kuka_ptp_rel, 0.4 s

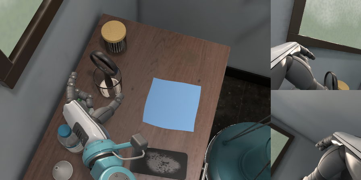R joints 1 24 -13 144 28 -52 103, 417 -88 276, 33 94 -3, 90 -33 -28, 96, tips 15 -12 123, 21 106 124, 4 106 125. L joints -44 37 62 106 122 -39 -3, 326 555 236, 70 -57 -43, -70 -66 -27, 63, tips 15 6 124, 16 -100 125, 6 -44 74. Torso joints 365. Camera 68 575 763, 37 -16 -91, -44 -90 -2

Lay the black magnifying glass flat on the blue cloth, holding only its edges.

R: PTP_REL {A1 -0.06, A2 0.01, A3 0.01, A4 0.03, A5 -0.01, A6 0.03, A7 -0.01}
L: PTP_REL {A1 2.11, A2 8.99, A3 -4.66, A4 -3.97, A5 -6.07, A6 -0.24, A7 -4.51}
L: GRIP(63.5)
